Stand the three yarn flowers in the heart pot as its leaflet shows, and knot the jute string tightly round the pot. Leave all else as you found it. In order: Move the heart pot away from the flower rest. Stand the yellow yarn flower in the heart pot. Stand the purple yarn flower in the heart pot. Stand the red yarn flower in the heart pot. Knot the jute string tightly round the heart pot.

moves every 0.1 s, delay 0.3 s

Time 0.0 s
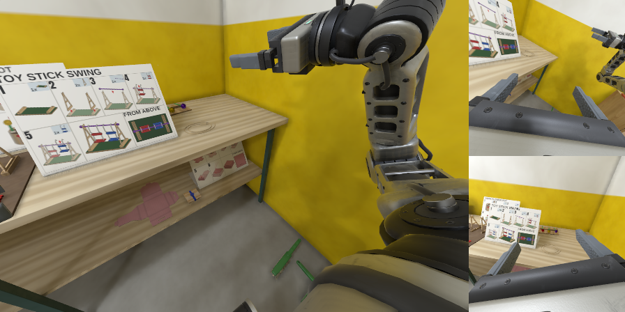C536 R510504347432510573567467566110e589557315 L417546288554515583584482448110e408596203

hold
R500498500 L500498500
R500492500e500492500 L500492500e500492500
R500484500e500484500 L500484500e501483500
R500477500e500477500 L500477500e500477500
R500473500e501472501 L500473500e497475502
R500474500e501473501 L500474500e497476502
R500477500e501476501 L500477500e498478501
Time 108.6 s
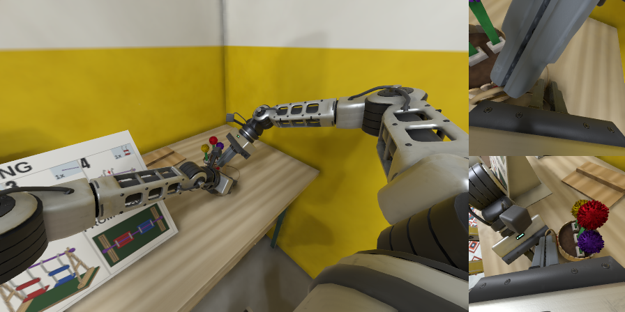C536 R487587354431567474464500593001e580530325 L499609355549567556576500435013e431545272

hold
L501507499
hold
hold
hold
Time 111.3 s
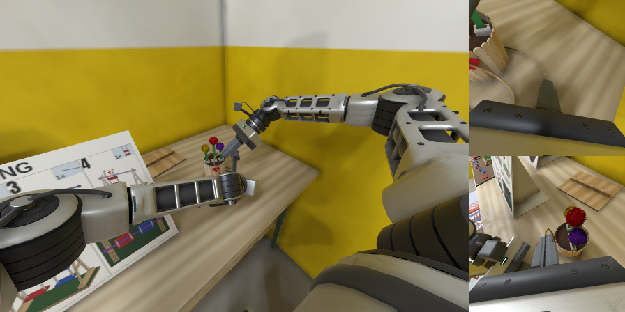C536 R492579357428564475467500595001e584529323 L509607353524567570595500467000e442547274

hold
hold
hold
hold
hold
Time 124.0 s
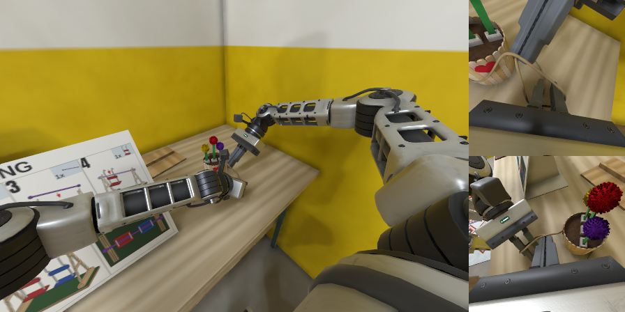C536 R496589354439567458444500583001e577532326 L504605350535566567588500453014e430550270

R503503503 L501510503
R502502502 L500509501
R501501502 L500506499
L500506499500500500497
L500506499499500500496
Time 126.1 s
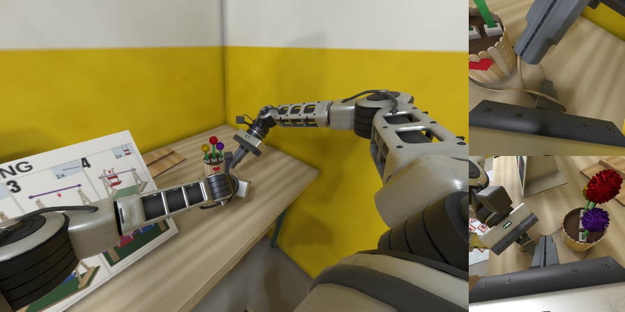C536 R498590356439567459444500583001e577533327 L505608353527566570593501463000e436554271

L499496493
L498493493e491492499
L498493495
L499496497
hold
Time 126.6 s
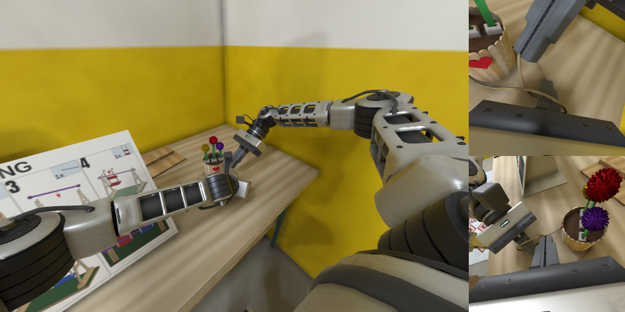C536 R498590356439567458444500583001e577532327 L505608352527567569593501463000e435554271

hold
hold
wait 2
R501500501 L499500499
R503501501 L499501497
R506502503 L497501494501500499500
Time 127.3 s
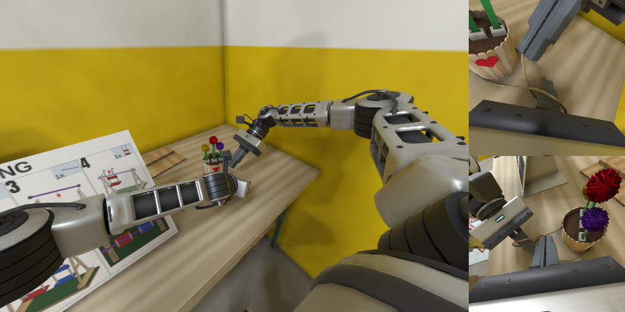C536 R498590356439567458444500583001e577532327 L504606350527567569593500463000e433552271

R509503505499501500500 L496501491502500498500
R511506506499503500500 L491498491503501498500
R512509507500504500500 L487496491503502499500
R512511508500508500500 L485493492504504498500
R510512509500513500500 L484491493506506497500
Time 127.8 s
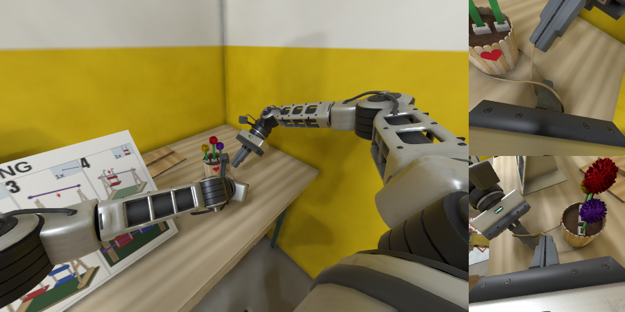C536 R500591357438567458444500583001e577533326 L503606348528565570593500463000e430553270

R510514508500515500500 L481490494506507497500
R511515509500515500500e514501492 L480488494506508497500e473493487
R511515509500514500500 L480487494506507497500
R510513509501513500500 L481489494505506498500
R508511506500509500500 L486492496504505498500
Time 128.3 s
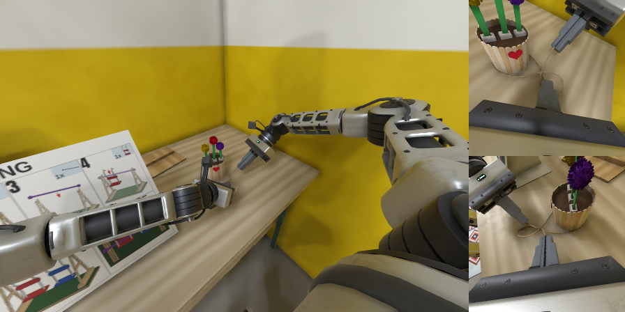C536 R507598361431567472462500593001e583535323 L494601344538557573589499454000e417554264

R505507505500506500500 L491495498
L496498499501502499500
hold
L500500500500500500500
hold
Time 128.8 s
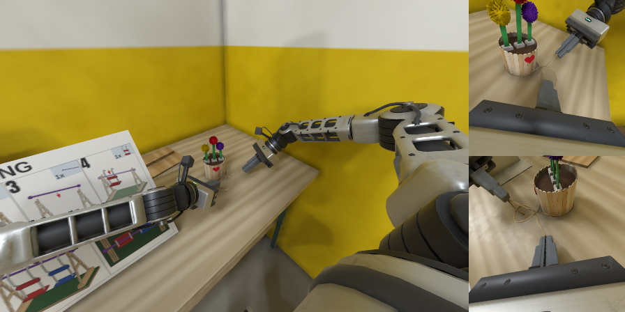C536 R511603365427567484479500598001e588536320 L486597341547550573584500446000e406551258

hold
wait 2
R500500504500502500500 L500501499
R499499509500505500500 L501502497499499501500
R497498517500509499500 L502502495498498501500
R496496524500512499500 L503502493498497501500
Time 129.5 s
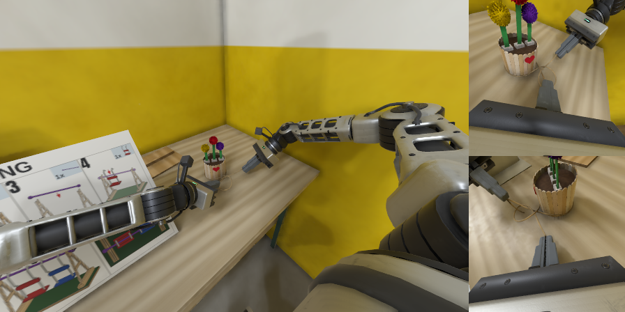C536 R511603365427567485479500598001e588536320 L486597341547550573584500446000e406551258

R496495528500514499500 L503503492497497502500
R496496529500515499500 L503503491497497502500
R497496529500515499500 L502502491497497502500
R496496528500515499500 L501503491497496501500e501499501
R497496526500515498500 L499502491497496501500
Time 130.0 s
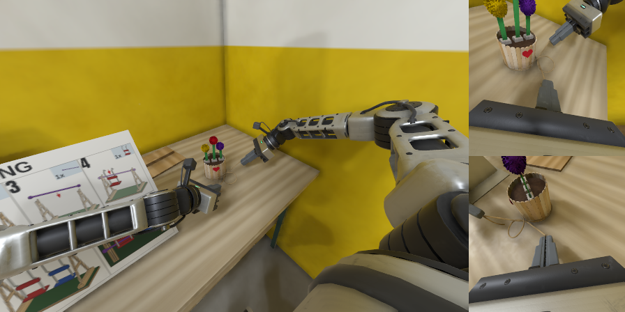C536 R509602376426568499499501600001e586536321 L487598338543554573586500449000e406552258

R497497522500513499500 L498502490497497502500
R498499513501508499500
L500501498
hold
R500499500
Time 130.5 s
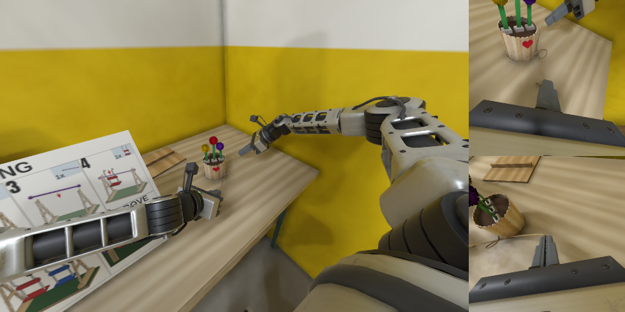C536 R508600390430569517524501597001e582535324 L487599333537559572589500455000e406552258

L500500500
R500500501
R499500502500501500500 L499500498499499500500
R499500504 L498501496
R499500505500501500500 L497501495498499501500
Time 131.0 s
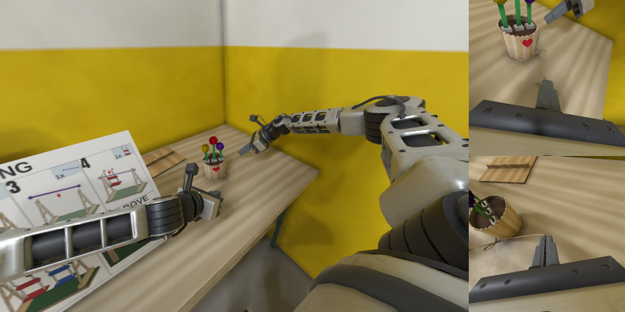C536 R508600390430570518525500597001e582534324 L487599333536559572589500455000e406552258

R499500506500502500500 L497501495498499501500
R499500506 L497500495498498501500
R499500505500502500500 L496501495
R498500504 L496500495498499501500
R499500504500501500500 L496501495498499501500
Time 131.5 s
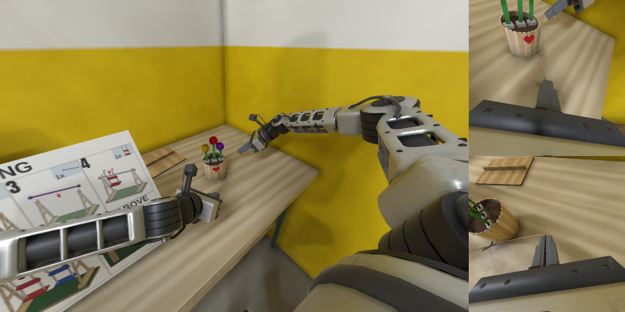C536 R507600393431570520528500596001e580534325 L486600331534561571590500457000e406551257

R499500504500501500500 L496500496498499501500
R499500503500502500500 L496501496
R499500503 L496500495499499500500
R499500503500501500500 L496501495499498501500
R499500503500501500500e496497502 L496500496498498501500e500499500
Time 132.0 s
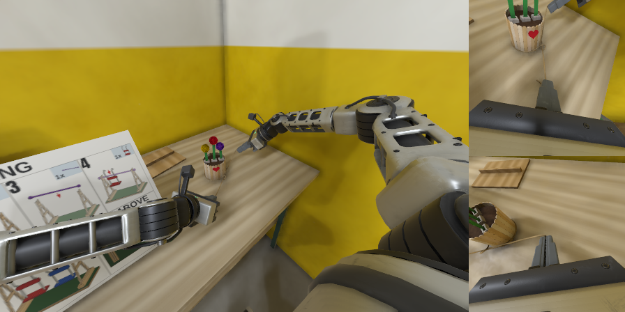C536 R506600395431570521529500596001e579535326 L484600328532564570591500459000e404550257

R500501503500502500500 L496500496e498493500
R499500504 L495500496499499500500e497494499
R499500503500501500500 L496501495498499501500e497498498
R499500503500501500500 L496500495498499501500e498499498
R500500503 L496500495499499501500e497497498
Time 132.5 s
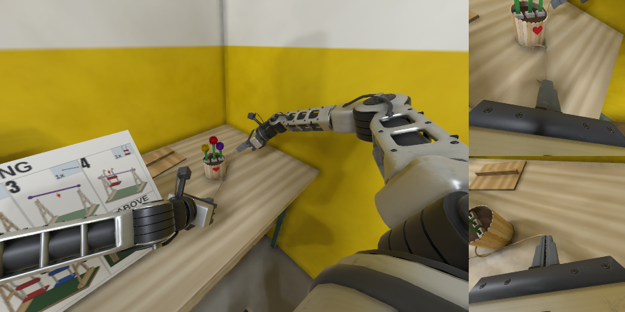C536 R506600396432569523533500595001e577534326 L481600326530566569592500461000e403549256

R500501503500502500500 L496501495499499501500e497498498
R500501503 L496501496498498501500
R499500503500501500500 L496500496
R499500504500501500500 L497501495499499500500
R500500504 L496501495
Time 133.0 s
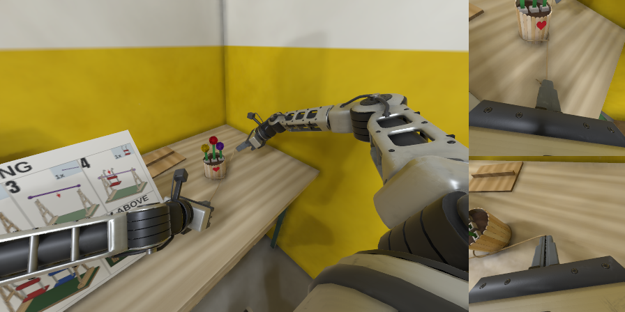C536 R506600398432570525534500594001e576534327 L479600323527568568593500462000e401548255

R500500503 L497501495
R500501503 L497501495
R500501504 L496501494499500500500
R501500505 L496501494
R502500506 L497501493
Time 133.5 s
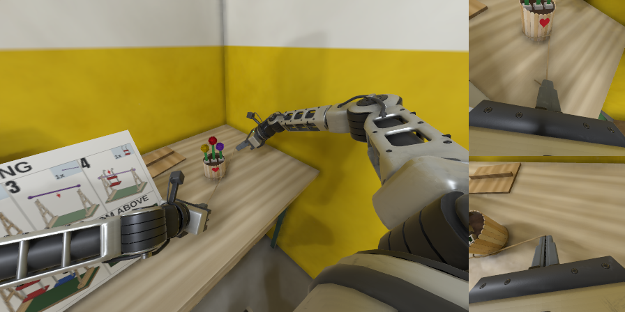C536 R505600400433570525535500594001e575534327 L477600321526569568593500464000e400548253

R503499507 L497502492
R503499508 L497502491
R500500500500500500500 L500500500500500500500
L502500501499500500500
hold
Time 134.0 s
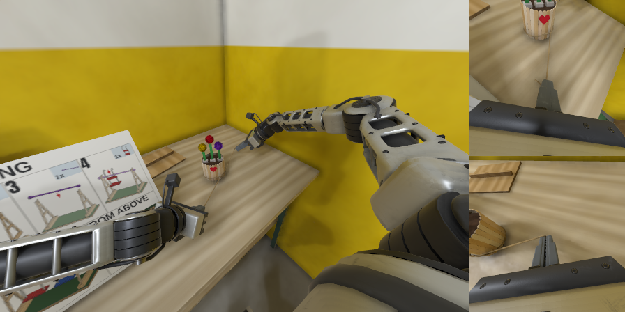C536 R505601400432570523534501594001e573535328 L476601319526569568593500464000e398548252

hold
hold
hold
hold
hold
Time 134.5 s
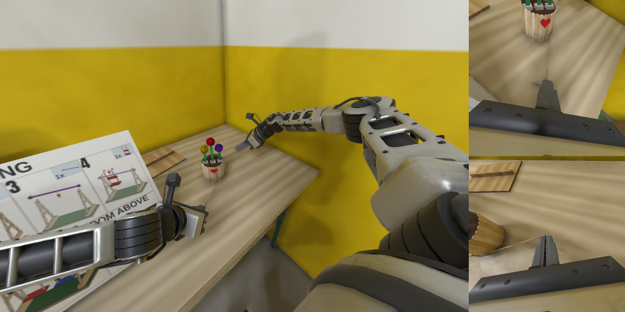C536 R505602400432570523534501594001e573536328 L476601320526569568593500464000e398549252

hold
L500501498
R499503500 L502505499499500501500
R498506499500501500524 L503508500499500501525
R498506499 L502506501499500500500
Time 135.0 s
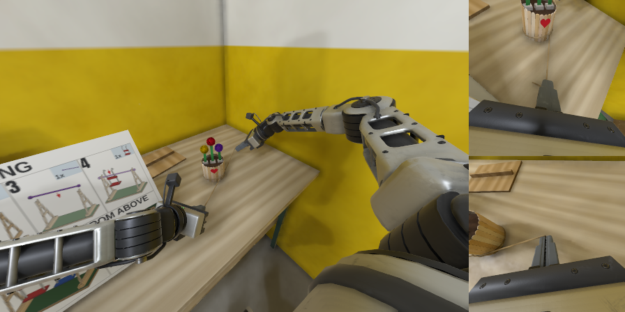C536 R505602400432570523534501594001e573536328 L476601320526569568593500464000e398549252

R499503498500500500500
R500500499
L501499500
R501496500 L501495499
R502490499500500500504 L501489497500500500505
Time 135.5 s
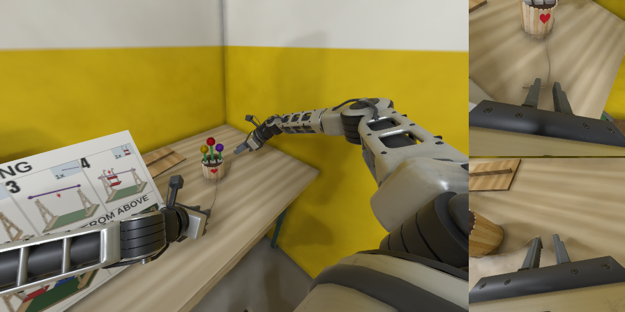C536 R504604399433570524534501594025e573536328 L477603320526570567593500464025e399550252

R504482498 L501480495
R506475496500500500505 L503472492500498500504e499481503
R511466490500500498500 L506464488498487501500
R515460484500500497504e528482484 L510461484496476501504
R518458481499501497500e531488481 L511461481495471501500
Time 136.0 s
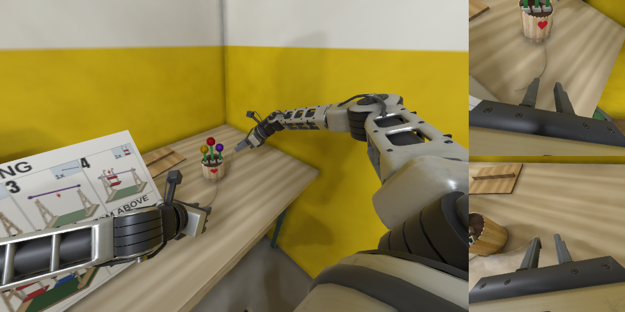C536 R505598399432570524534501594034e575534327 L477596318526570567594500465034e399547252

R517462481499501497500e527492482 L510464481495471501500
R512470485499501497500 L508472486497478501500
R508482490 L505482491498485501500
R504492496500500499500 L502492496
R501498499500500499503 L501498498499498500503
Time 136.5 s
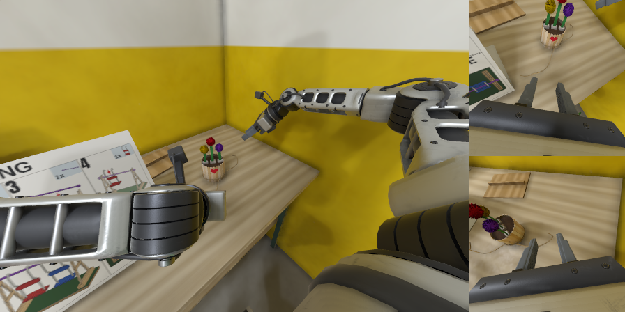C536 R513578390436573525536500593038e588526319 L482577309496574567600500506038e411537264

hold
hold
R500500500
hold
hold
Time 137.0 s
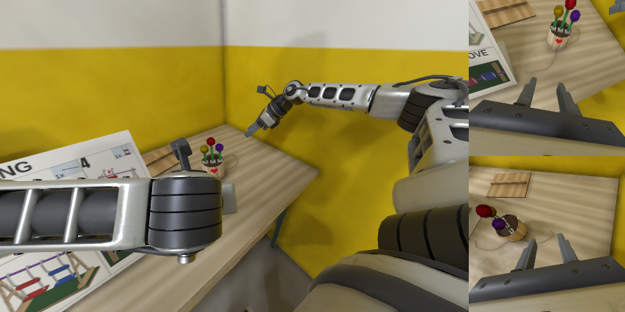C536 R515574388438574525536499593041e591525317 L483573308489575565599500516041e417535267

hold
hold
hold
hold
hold
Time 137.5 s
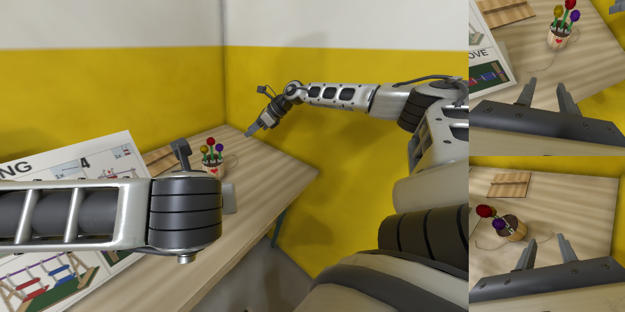C536 R515574388438574525536500593041e591525317 L483574308489575565599501516041e417535267

hold
hold
hold
hold
hold
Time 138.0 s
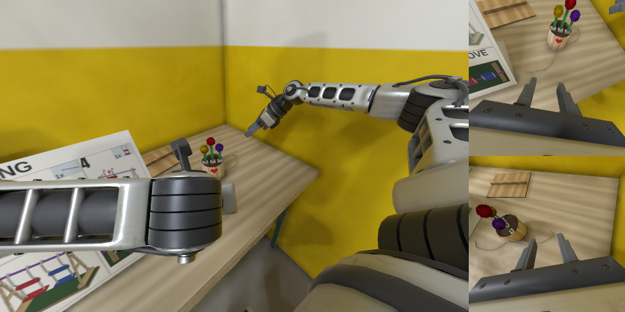C536 R515574388438574525536500593041e591525317 L483574308489575565599501516041e417535267

done
